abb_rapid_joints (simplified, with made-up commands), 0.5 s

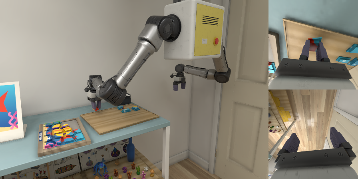R joints -8 38 -7 118 37 -101 22, 339 -356 940, 0 0 -100, 0 -100 0, 94. L joints 10 38 -16 97 38 -92 15, 449 381 920, 7 1 -100, -4 -100 -1, 23. Torso joints 520. Base. Camera -565 892 1287, 75 -62 -23, -64 -77 -2
T_ROB_R: MoveAbsJ [-7.7,37.7,-6.9,117.8,36.6,-100.5,22.1], v10, fine, tool0;
T_ROB_R: g_MoveTo 94.0;
T_ROB_L: MoveAbsJ [9.5,38.2,-16.2,97.4,37.9,-91.6,14.9], v10, fine, tool0;
T_ROB_L: g_MoveTo 23.1;
Set_torso [520.5];
Set_base [0.0,0.0,0.0];

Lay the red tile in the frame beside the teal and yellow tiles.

T_ROB_L: MoveAbsJ [-5.0,51.0,-5.9,99.6,49.3,-85.7,2.1], v300, fine, tool0;
T_ROB_L: g_MoveTo 19.0;
